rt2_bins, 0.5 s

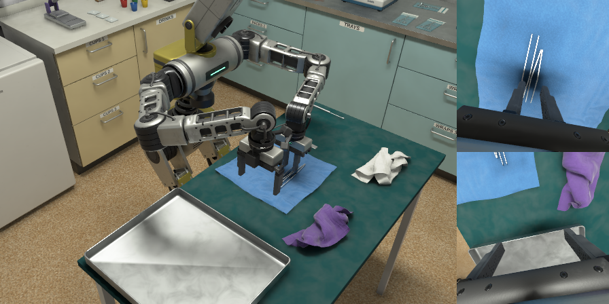R 494 -271 182, 0 0 -100, 100 -2 0, 110. L 439 -8 41, 0 -1 -100, -100 1 0, 28. Base. Camera 1016 -1039 1003, -50 61 -62, 77 64 1

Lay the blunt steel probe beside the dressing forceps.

0 128 128 128 128 128 128 0 118 170 143 129 129 166 188 128 128 128
